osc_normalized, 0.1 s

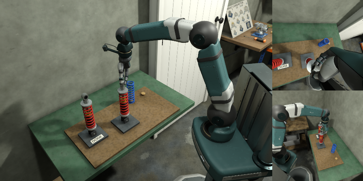R 455 -278 301, 19 57 -80, -25 -76 -60, 23, tips 14 25 124, 21 62 124, 4 64 125. Base. Camera 477 624 928, -8 -79 -60, -99 12 -2

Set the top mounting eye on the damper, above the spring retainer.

[-0.008, 0.003, 0.000, 0.005, -0.003, -0.338, 0.85, -0.002, 0.006, -0.005, 0.000, 0.000, 0.000, 0.000, 0.000, 0.000, 0.000, 0.000, 0.000]
